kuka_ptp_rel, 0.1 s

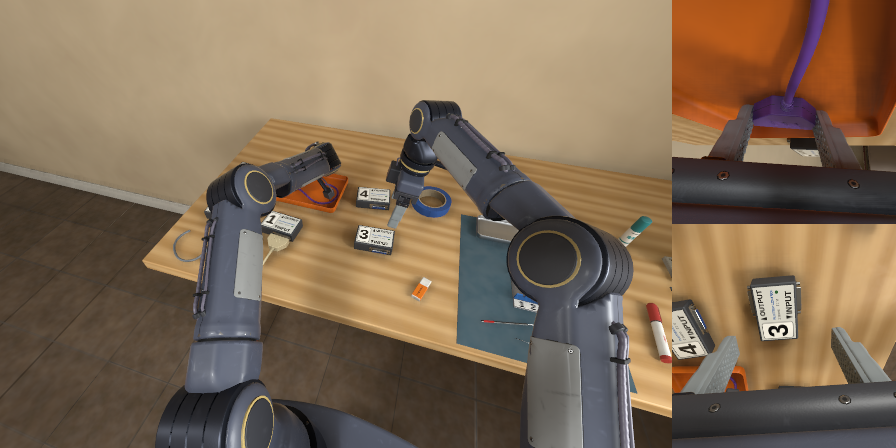R joints -27 64 16 38 -21 86 -63, 572 113 153, -3 17 -98, -98 -19 0, 84. L joints 18 64 19 48 -88 65 94, 697 472 22, 24 66 -71, -94 33 0, 54. Torso joints 480. Camera 48 34 644, 63 27 -73, 40 -92 0

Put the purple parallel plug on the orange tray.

L: GRIP(65.8)
